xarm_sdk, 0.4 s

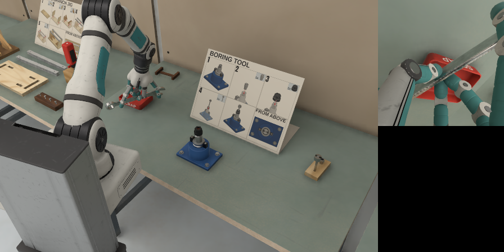R 632 176 903, 1 26 -96, 59 78 22, 4, tips 0 -11 146, 89 -29 145, 7 7 145, -5 7 143, -89 -29 145. Base. Camera -519 -583 1864, 70 32 -64, 38 -92 -5
arm.set_servo_cartesian([631.5, 175.7, 903.1, 167.3, -8.7, 145.0])
arm.set_gripper_position(23)
arm.move_thumb(0.0, -11.4, 145.7)
arm.move_index(89.4, -28.7, 144.9)
arm.move_middle(7.1, 7.3, 144.7)
arm.move_ring(-5.1, 7.1, 142.7)
arm.move_little(-89.0, -29.1, 145.1)
base.move(0.0, 0.0, 0.0)

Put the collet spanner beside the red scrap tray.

arm.set_servo_cartesian([675.0, 210.3, 907.5, 162.0, -4.0, 159.6])
arm.set_gripper_position(0)
arm.move_thumb(1.0, -1.4, 139.6)
arm.move_index(89.5, -28.8, 144.8)
arm.move_middle(0.0, 0.3, 138.7)
arm.move_ring(2.8, -2.9, 134.8)
arm.move_little(-89.0, -29.3, 144.7)
base.move(0.0, 0.1, 0.0)
